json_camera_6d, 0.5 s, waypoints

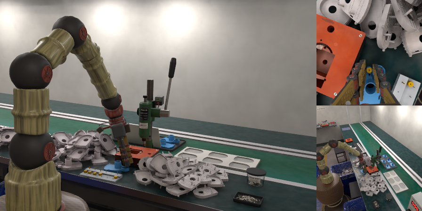R -136 242 1583, 22 95 20, 6 19 -98, 17. Base. Camera 596, 3 -98 -20
{"arm": {"position": [-0.136, 0.242, 1.583], "rotation": [0.973, -0.231, 0.011, 0.057, 0.193, -0.980], "gripper": 0.017}, "base": [0.000, 0.000, 0.000]}

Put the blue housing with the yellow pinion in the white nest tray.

{"arm": {"position": [-0.142, 0.220, 1.574], "rotation": [0.967, -0.242, 0.084, 0.148, 0.257, -0.955], "gripper": 0.044}, "base": [0.000, 0.000, 0.000]}
